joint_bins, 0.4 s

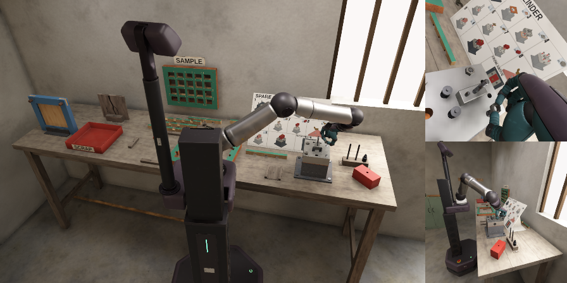R joints 78 58 10 51 29 78 -106, 337 -540 150, 0 0 -100, 90 43 0, 5, tips 18 32 106, 18 60 108, 7 45 64, -10 42 57, -22 41 52. Torso joints 693. Base. Camera -972 -184 1055, 81 13 -57, 12 -99 -5

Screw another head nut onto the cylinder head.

129 130 128 127 128 127 127 2 128 128 128 128 128 128 128 128 128 128 128 128 128 128 128 128 128 128 128
